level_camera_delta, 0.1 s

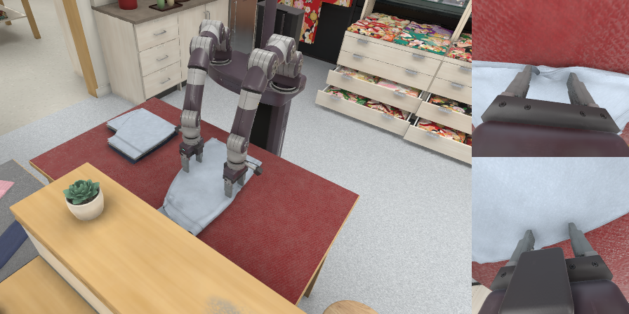R -133 885 976, 0 100 -1, -59 -1 -81, 70. L 43 888 851, 1 100 0, -59 1 -81, 70. Base. Camera 907, 3 65 76, 100 -5 0

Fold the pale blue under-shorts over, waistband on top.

R500504500 L500504500 B500500500
